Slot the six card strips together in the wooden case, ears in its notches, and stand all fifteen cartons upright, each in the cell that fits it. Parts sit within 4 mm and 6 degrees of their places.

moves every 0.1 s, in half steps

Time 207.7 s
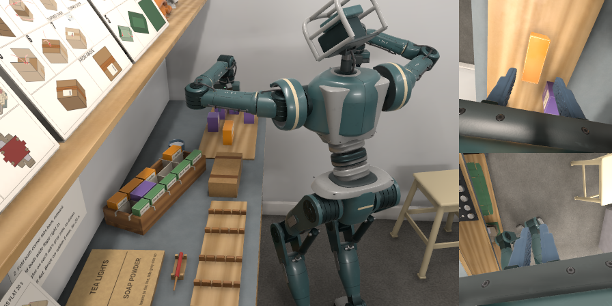C530 R634677716500600500600500507015e702647695 L492698688500600500400500509056e468651619

hold
hold
hold
L500510500500500500495
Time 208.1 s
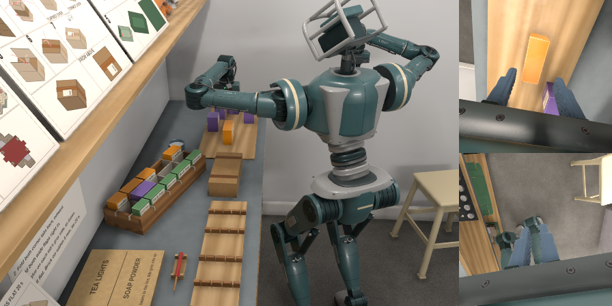C530 R634677716500600500600500507015e702647695 L492698688500600500400500509056e467651618

L501524501
L501542501
L503558500
L503564500501500499500
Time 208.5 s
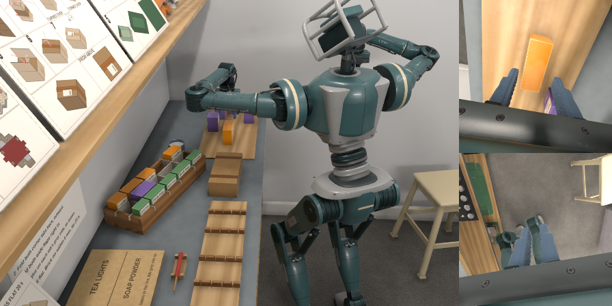C530 R634677716500600500600500507015e702647695 L493709688500600499400500509051e467654618

L501560501
L501550501
L501538501
L500526500
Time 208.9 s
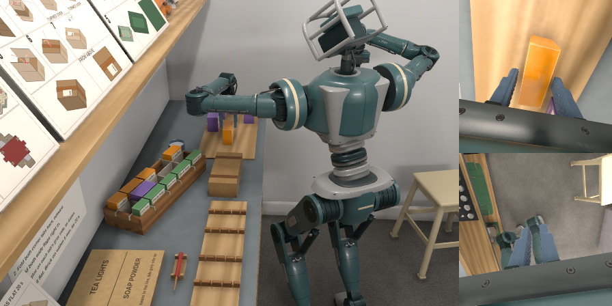C530 R634677716500600500600500507015e702647695 L493718689500600500400500509051e468658618

L500516500
hold
L500502500500500500478
hold
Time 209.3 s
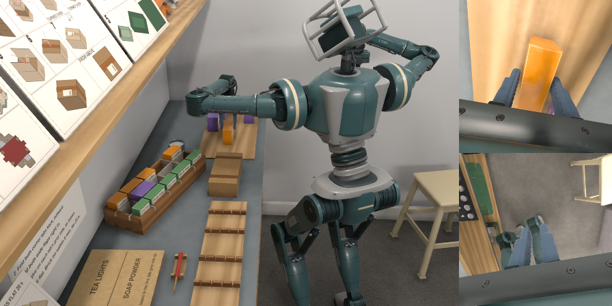C530 R634677716500600500600500507015e702647695 L493720689500600500400500509042e468659618

hold
hold
L500498500
L500486500
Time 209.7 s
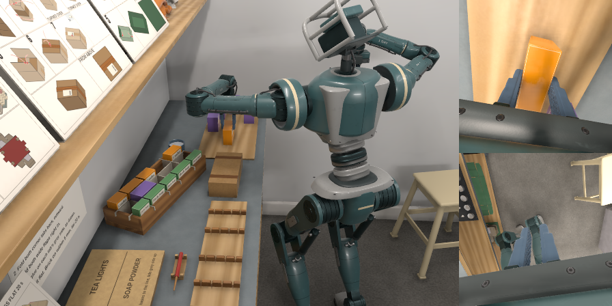C530 R634677716500600500600499507015e702647695 L493720688500600500400500509038e468659618

L500470500
L500444500
L499422499
L492406491500502500500
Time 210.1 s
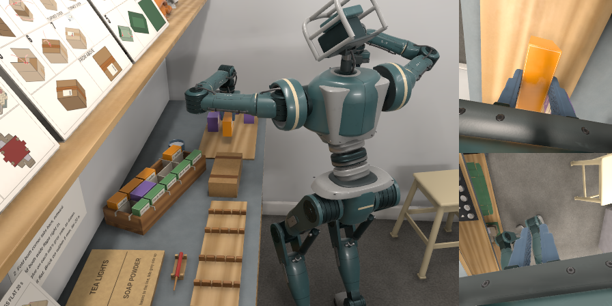C530 R634677716500600500600499507015e702647695 L493707688500600500400500509038e467656618

L480408478500504500500e495468477
L458434449500506500500e491474446
L437462422500508500500
L425486406500510500500
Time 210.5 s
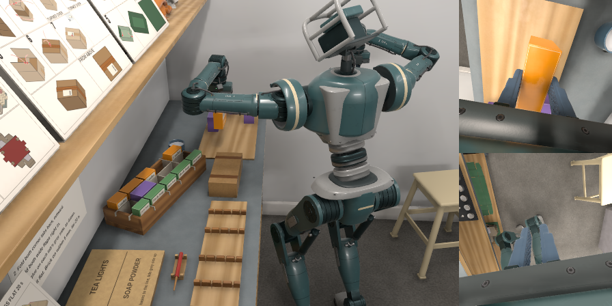C530 R634677716500600500600500507015e702647695 L482694676500600501401500514038e465651606

L421494402500512500500
L421500402499512501500
L418500402499512501500
L419500403497512500500
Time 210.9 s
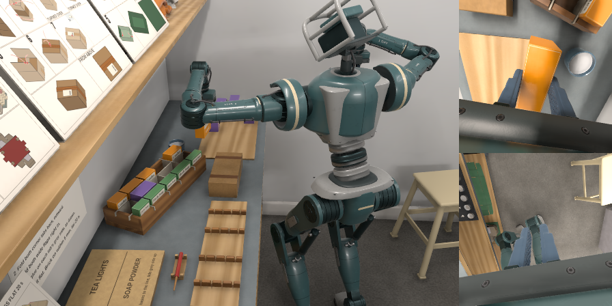C530 R634677716500600500600500507015e702647695 L465694655500600501403500523038e467653583

L421498402499510499500
L421500402500510500500
L419500400499512501500
L418498402499512501500
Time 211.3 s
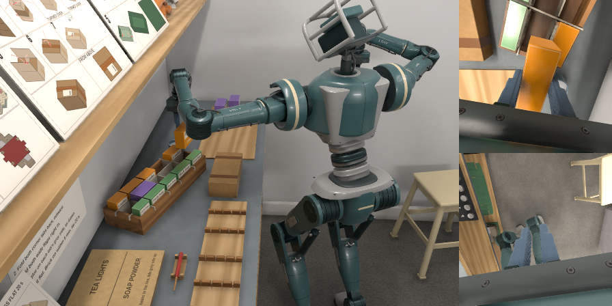C530 R634677716500600500600500507015e702647695 L448694633501600500405500531038e472654566

Re500498500 L421498405500512500500e526510452
L426500408500512500500
L430500415499510501500
L442502428499508501500
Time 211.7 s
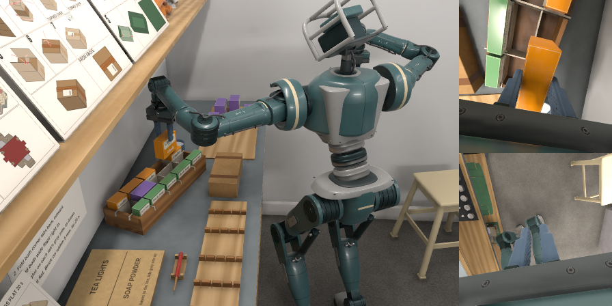C530 R634677716500600500600500507015e702647695 L433694614501600501408501538038e477656557

L456504446499506501500
L472508466499504501500
L485510484
L495508494
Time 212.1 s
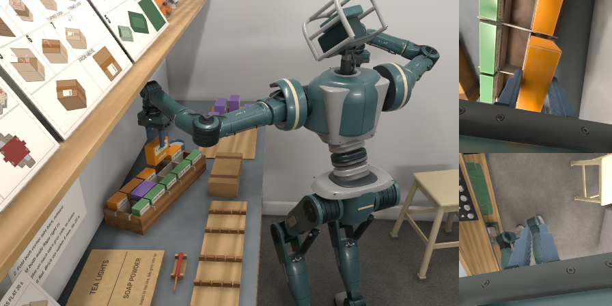C530 R634677716500600500600500507015e702647695 L427696608500600500409500541038e479655555

hold
L500500500
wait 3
L501508501500502500500
L503520500
